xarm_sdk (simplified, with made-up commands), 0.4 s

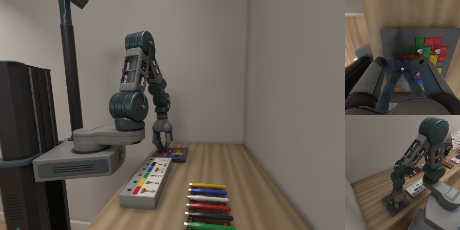R 361 174 44, 0 0 -100, 45 -89 0, 9, tips 0 -13 157, 14 0 157, 0 14 157, -15 0 157. Base. Camera 291 -712 340, 14 98 -13, 99 -14 -3
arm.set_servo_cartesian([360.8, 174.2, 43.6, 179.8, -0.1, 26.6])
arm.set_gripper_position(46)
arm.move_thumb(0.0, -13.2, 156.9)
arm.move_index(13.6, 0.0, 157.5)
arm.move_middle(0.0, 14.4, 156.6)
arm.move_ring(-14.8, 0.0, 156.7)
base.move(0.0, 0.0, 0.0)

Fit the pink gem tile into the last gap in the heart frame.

arm.set_servo_cartesian([360.7, 174.3, 37.3, 179.9, -0.2, 26.7])
arm.set_gripper_position(0)
arm.move_thumb(0.0, -10.0, 155.7)
arm.move_index(9.4, 0.0, 155.2)
arm.move_middle(-1.0, 9.4, 154.6)
arm.move_ring(-11.5, 0.0, 155.7)
base.move(0.1, 0.0, 0.0)
